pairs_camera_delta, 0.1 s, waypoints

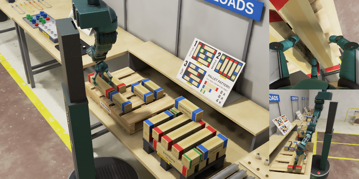R -231 -60 2505, 1 83 56, -91 -23 35, 98, tips 0 -57 153, 49 29 152, -50 29 152. Base. Camera 1520, -1 -83 -56

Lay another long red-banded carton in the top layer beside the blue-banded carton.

position x=+0 y=+2 z=+1 rotation rx=-0.2 ry=-0.2 rz=-0.2 grip=+1 thumb thumb_x=+0 thumb_y=+0 thumb_z=+0 index index_x=+0 index_y=+0 index_z=+0 middle middle_x=+0 middle_y=+0 middle_z=+0 | base forward=+0 left=+0 turn_left=+0.0
